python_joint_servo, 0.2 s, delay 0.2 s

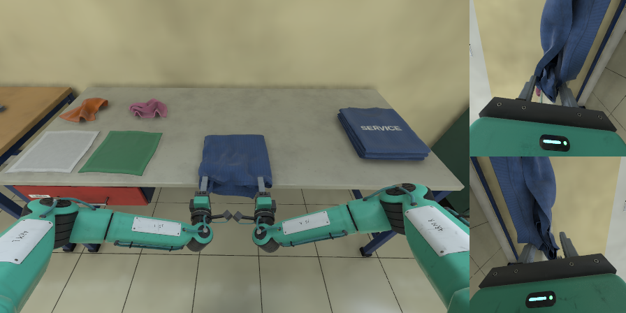R joints 59 25 -117 95 -37 -88 32, 613 -97 824, 100 1 -4, 4 0 100, 49. L joints 54 29 -110 96 -42 -83 29, 616 110 824, 100 0 -4, -4 0 -100, 48. Torso joints 683. Base. Head 0 46. Camera 136 0 1475, 69 0 -72, 0 -100 0
right.servo_j([1.027, 0.439, -2.046, 1.665, -0.651, -1.528, 0.565])
right.gripper.move(0.049)
left.servo_j([0.940, 0.500, -1.915, 1.673, -0.726, -1.457, 0.506])
left.gripper.move(0.048)
torso.move(0.683)
base.move(0.000, 0.000, 0.000)
head.move(-0.002, 0.799)

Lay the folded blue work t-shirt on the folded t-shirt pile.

right.servo_j([1.036, 0.446, -2.040, 1.685, -0.645, -1.530, 0.551])
right.gripper.move(0.040)
left.servo_j([0.947, 0.508, -1.908, 1.694, -0.719, -1.460, 0.491])
left.gripper.move(0.040)
